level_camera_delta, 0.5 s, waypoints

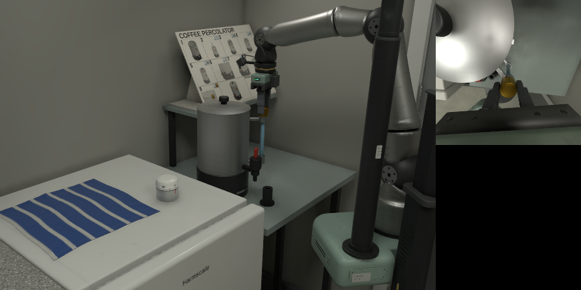R 151 400 1460, 0 100 0, 48 0 88, 31. Base. Camera 686, 0 34 94, 100 -1 0

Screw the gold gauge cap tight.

R500501500500485500512 B500500500
